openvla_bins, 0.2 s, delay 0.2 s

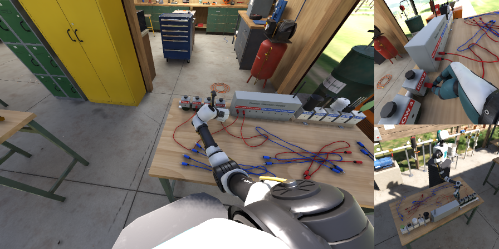R 214 -84 836, 5 -14 99, 98 17 -3, 0, tips 13 38 125, 16 56 127, 6 44 67, -10 41 59, -21 41 54. Base. Head -22 48. Camera 635, 0 -66 -75

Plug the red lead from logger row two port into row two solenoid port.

128 130 128 127 128 128 0 128 121 130 127 136 131 128 127 130 128 128 130 128 127 130 129 128 128 128 128
